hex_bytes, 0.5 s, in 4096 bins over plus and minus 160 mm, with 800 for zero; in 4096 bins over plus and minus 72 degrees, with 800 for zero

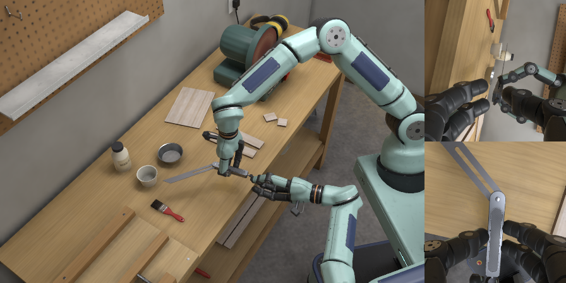R 12 1127 884, 1 100 3, 39 -4 92, 15, tips 0 -20 176, 15 18 177, -15 18 177. L 103 1139 823, -92 15 36, -22 -96 -16, 17, tips 0 21 177, 15 -19 178, -15 -19 178. Camera 1227, -3 75 66, 100 4 0

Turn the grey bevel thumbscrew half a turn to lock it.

8007FF800800800800FEF8008008008008008008008008006FF7F77B57C980C7B9E21800800800800800800800800800
